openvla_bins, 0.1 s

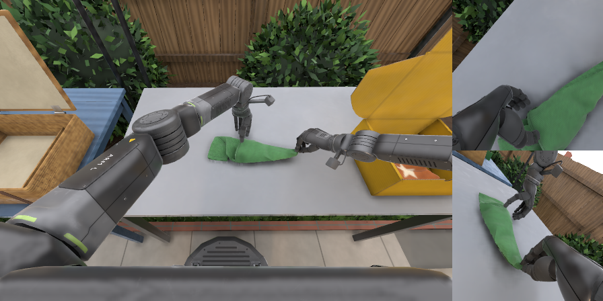R 286 -2 697, -13 42 90, -60 -75 26, 0, tips 13 45 124, 21 53 126, 3 52 126, -13 47 122, -28 49 109. L 75 -59 743, -5 90 44, -30 41 -86, 56, tips 15 -12 124, 21 -82 126, 4 -83 125, -12 -83 122, -28 -85 110. Base. Head 0 54. Camera 631, 0 -57 -82

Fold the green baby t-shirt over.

128 128 128 128 128 128 0 128 128 128 128 128 128 128 128 128 128 128 128 128 128 128 128 131 129 128 128 128 150 128 128 128 128 128 128 128 128 128 128 128 128 128 128 128 128 128 128 128 128
